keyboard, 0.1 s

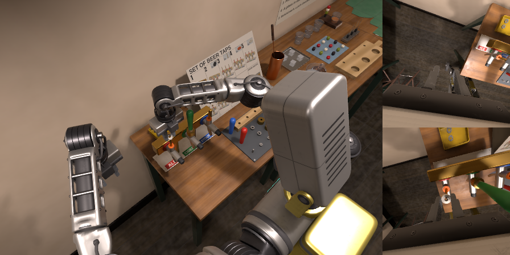R -101 806 520, 0 100 0, 76 0 65, 22. L -255 700 311, 0 100 0, 72 0 70, 34. Base. Camera 1052, -2 82 57, 100 3 0

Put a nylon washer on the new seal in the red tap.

R> f4 x22
